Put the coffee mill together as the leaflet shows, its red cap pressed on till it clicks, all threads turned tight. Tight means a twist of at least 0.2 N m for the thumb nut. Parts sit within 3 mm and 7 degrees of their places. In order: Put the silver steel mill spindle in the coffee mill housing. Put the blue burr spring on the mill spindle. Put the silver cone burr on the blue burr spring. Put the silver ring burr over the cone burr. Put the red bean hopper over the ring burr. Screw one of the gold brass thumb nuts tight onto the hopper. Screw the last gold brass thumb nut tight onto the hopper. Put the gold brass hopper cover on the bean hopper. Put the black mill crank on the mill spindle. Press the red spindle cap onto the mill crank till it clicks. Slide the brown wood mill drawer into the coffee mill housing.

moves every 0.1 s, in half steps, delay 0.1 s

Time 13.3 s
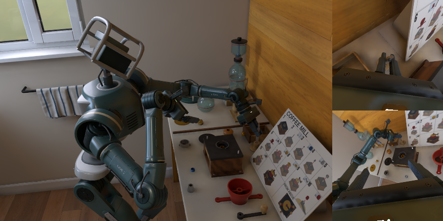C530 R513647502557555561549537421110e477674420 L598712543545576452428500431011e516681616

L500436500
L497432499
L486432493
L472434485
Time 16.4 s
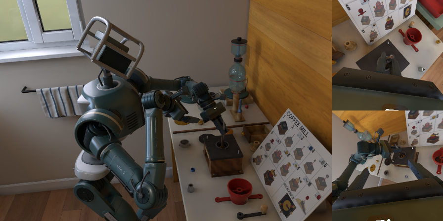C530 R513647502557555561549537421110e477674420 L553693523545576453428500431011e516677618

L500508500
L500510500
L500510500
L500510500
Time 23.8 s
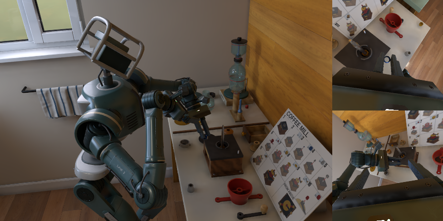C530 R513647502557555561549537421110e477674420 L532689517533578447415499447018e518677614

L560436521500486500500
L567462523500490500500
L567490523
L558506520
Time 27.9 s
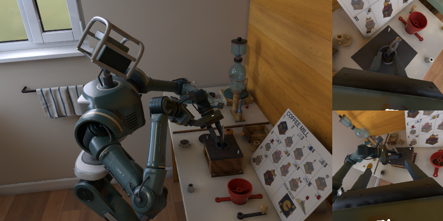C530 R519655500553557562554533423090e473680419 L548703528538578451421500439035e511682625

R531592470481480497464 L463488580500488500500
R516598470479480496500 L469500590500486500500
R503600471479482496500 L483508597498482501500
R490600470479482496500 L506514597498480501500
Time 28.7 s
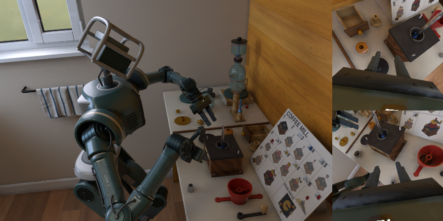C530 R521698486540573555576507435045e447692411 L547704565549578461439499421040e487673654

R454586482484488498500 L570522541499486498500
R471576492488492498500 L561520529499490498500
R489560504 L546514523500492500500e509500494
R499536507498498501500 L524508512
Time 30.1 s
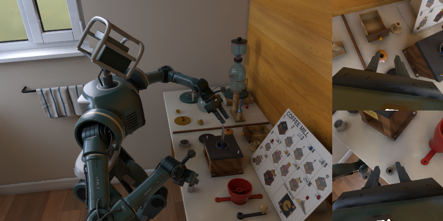C530 R514724484537578550581500442045e435695410 L563709574553577466447499415040e489674653

R500526500
R500510500
R500504500
hold
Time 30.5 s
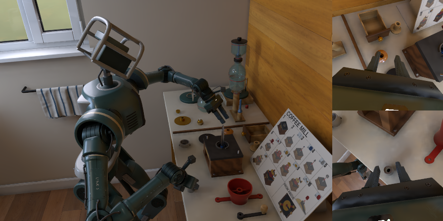C530 R513729484536578550581500442045e434696411 L563709574553577466447499415040e489674653

hold
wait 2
R500500500500502500467
hold
R500500500500500500500
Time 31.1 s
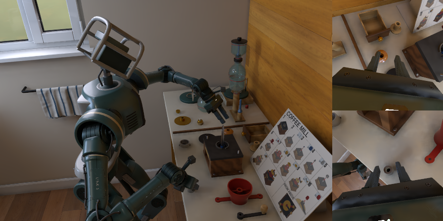C530 R513729484537578550581500441036e434696411 L563709574553577466447499415040e489674653

hold
hold
hold
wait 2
R500478500
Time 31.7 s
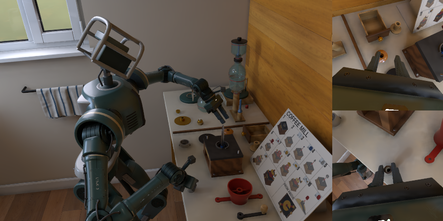C530 R513729484537578550581500441021e434696411 L563709574553577466447499415040e489674653

R503454503
R511438511500502500500
R519432520500504500500
R530426531500506500500
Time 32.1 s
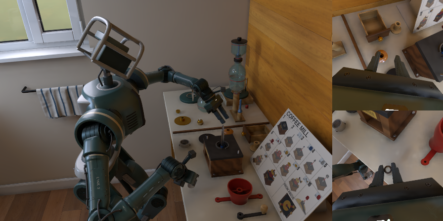C530 R515719485537578550580500440021e440695411 L563709574553577466447499415040e489674653

R541422542500508500500
R545420549500510500500
R548422550500510500500
R548424550502510499500
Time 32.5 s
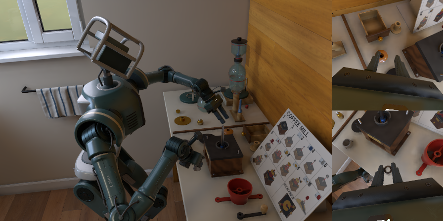C530 R523702494540579547576500435021e462696420 L563709574553577466447499415040e489674653

R549424552501510497500
R549424552499510498500
R551424553500510500500
R552426555502510499500
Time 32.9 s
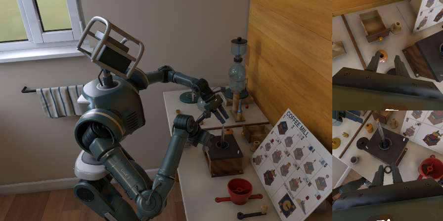C530 R533688504544578544572500430021e477691429 L563709574553577466447499415040e489674653

R553434556502510499500e571454569
R556452559500508500500e560460569
R557472561499506498500e547466563
R550492555e531478550
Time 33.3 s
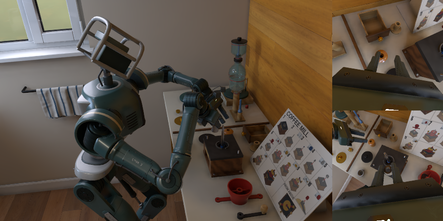C530 R544674516546579542567500426021e493681443 L563709574553577466447499415040e489674653

R539506544e518492540
R526508526502500499500
R511506511
R503502501
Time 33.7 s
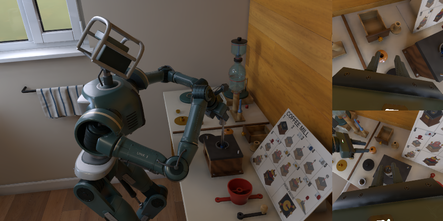C530 R553674526547578541566500425021e498678452 L563709574553577466447499415040e489673653

R500500500
hold
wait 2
R499514498
R501530497498500501500
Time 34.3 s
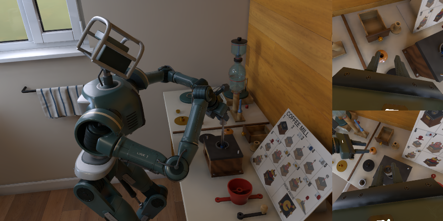C530 R553674526547578541566500425021e498678452 L563709574553577466447499415040e489674653

R501544497
R500550500
R498562501
R498570501
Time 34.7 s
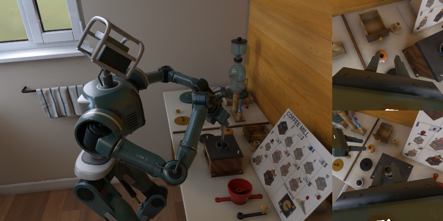C530 R553683526547579540566499425021e495683451 L563709574553577466447499415040e489674653

R500572500
R500566500
R500554500
R497538499
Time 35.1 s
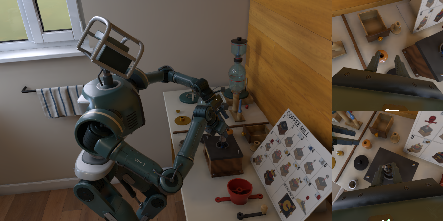C530 R553698526547579540566499425021e491691449 L563709574553577466447499415040e489674653

R499520498
hold
hold
hold
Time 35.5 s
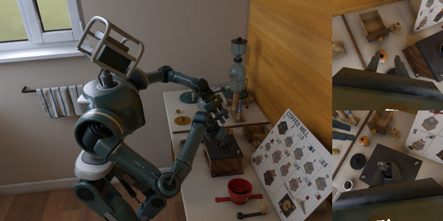C530 R553703526547579540566499425021e489693448 L563709574553577466447499415040e489674653

hold
R499500503500500500517
hold
R500500500
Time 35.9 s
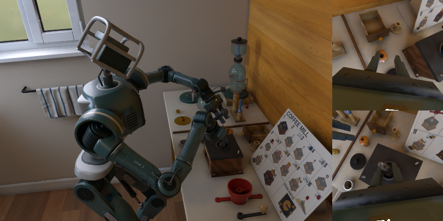C530 R553703526547579540566499425034e489693448 L563709574553577466447499415040e489674653

hold
hold
hold
R489484489
R475468480500500500531
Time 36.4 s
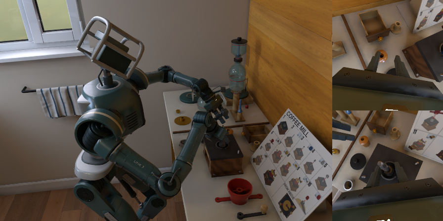C530 R553703526547579540566499425038e489693448 L563709574553577466447499415040e489674653

R462462476500496500500e491496478
R451466481500492500500
R432484493500482500500
R419500507500472500500
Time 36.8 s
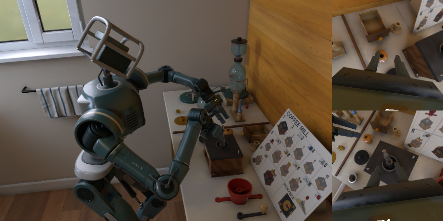C530 R546696521546578542568499427038e487692443 L563709574553577466447499415040e489673653

R415512519500466500500
R421518528500464500500
R429522537503464501500
R437524542503464501500
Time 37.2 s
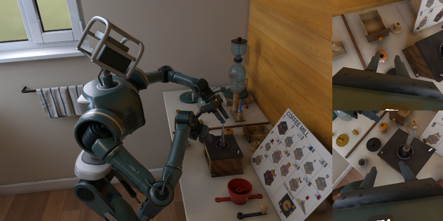C530 R526698526534578552585499447069e482696439 L563709574553577466447499415040e488673653

R446524548500464500500
R453526554500464500500
R461526559503464501500
R468528565503464501500
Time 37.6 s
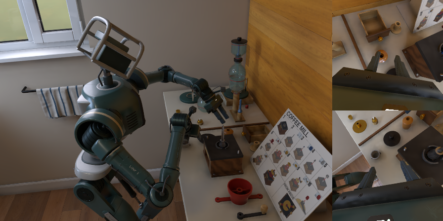C530 R515704537519578560596499471069e482699444 L563709574553577466447499415040e489674653

R477530572500464500500
R486532577500466500500
R493536580502468499500e519512568
R497542579502470499500
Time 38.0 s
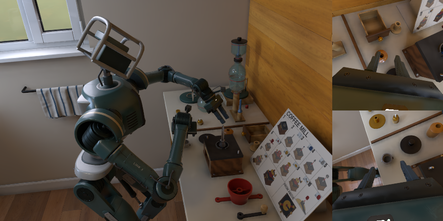C530 R511710550504578563600500494069e486700452 L563709574553577466447499415040e489674653

R499546563500478500500
R499544539500490500500
R499530520
R500514506502500499500
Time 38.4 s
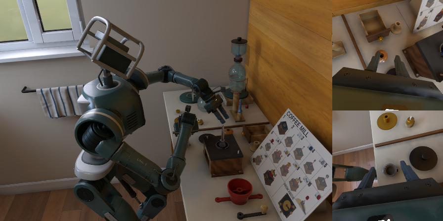C530 R510719563493577563599500510069e488703464 L563709574553577466447499415040e489674653

hold
hold
hold
hold
hold
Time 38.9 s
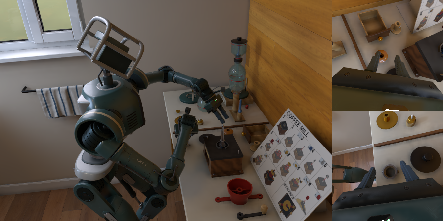C530 R510721564494577564599500510069e487704464 L563709574553577466447499415040e489674653

R499520498
R499538498498500501500
R501546497
R502540499
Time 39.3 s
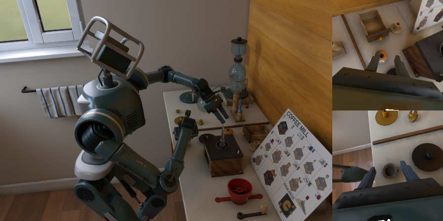C530 R510726564493577563599500510069e486705463 L563709574553577466447499415040e489674653

R499526498
R500512500
hold
hold
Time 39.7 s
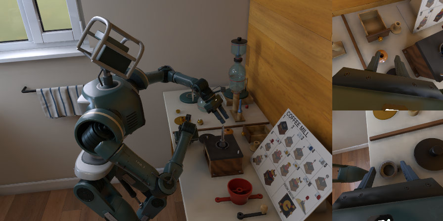C530 R511731564493577563599500510069e484707463 L563709574553577466447499415040e489674653

hold
hold
hold
R500500500500500500471
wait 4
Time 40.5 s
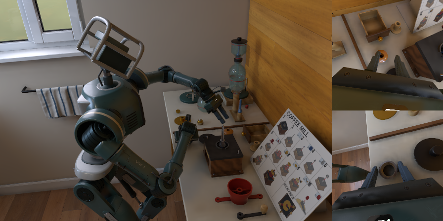C530 R511731564493577563599500510052e484707463 L563709574553577466447499415040e489674653

hold
hold
hold
R502478499
R503454497500502500500
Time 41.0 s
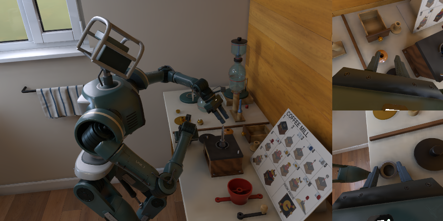C530 R510731564493577563599500510049e484707463 L563709574553577466447499415040e489674653

R511436491500512500500
R522430485500526500500
R537422474500542500500e513482488
R548416464500556500500e513480490
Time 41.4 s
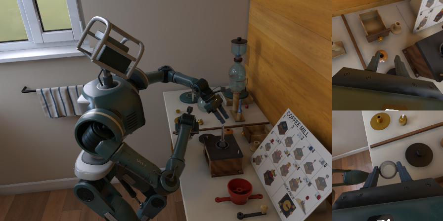C530 R514717561502577563600500497049e487703462 L563709574553577466447499415040e489674653

R556414456500564500500
R557414453500566500500
R557416453500568500500
R556418452500570500500
